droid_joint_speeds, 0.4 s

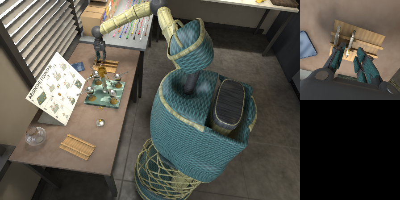R joints 123 42 32 88 119 60 99, 818 -404 856, 1 0 -100, -96 -28 0, 34. Torso joints 571. Base. Camera 34 593 1869, 19 -59 -78, -92 -39 7

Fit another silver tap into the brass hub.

[-0.13, -0.01, -0.01, -0.06, -0.03, -0.10, -0.03, 0.69, 0.000, 0.000, 0.000, 0.000]
